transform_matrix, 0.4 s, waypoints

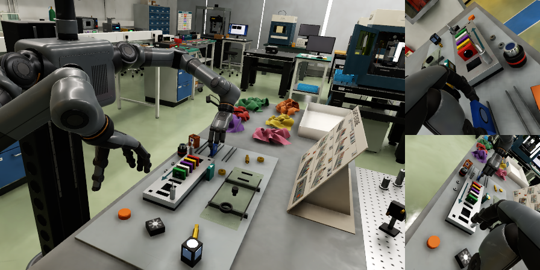R 485 -264 185, -1 -1 -100, 11 99 -1, 96, tips 17 -13 122, 29 106 123, 6 107 125, -18 107 121. L 508 269 57, 0 0 -100, -17 99 0, 24, tips 16 -17 123, 26 -71 124, 6 -44 69, -13 -40 61. Base. Camera 888 -692 545, -38 83 -40, 89 44 7
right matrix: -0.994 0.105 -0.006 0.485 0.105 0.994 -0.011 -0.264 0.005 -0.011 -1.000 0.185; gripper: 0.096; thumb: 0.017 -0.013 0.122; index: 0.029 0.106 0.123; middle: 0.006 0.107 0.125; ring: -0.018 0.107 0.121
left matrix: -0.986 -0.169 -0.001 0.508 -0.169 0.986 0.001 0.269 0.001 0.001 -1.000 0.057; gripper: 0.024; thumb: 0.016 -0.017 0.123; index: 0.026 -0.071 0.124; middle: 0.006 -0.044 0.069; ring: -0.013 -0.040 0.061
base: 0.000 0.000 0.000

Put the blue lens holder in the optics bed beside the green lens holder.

right index: 0.029 0.106 0.124
left matrix: -0.984 -0.178 -0.001 0.509 -0.178 0.984 0.001 0.267 0.001 0.001 -1.000 0.065; gripper: 0.009; thumb: 0.019 -0.036 0.120; index: 0.025 -0.053 0.120; middle: 0.006 -0.044 0.065; ring: -0.013 -0.041 0.058
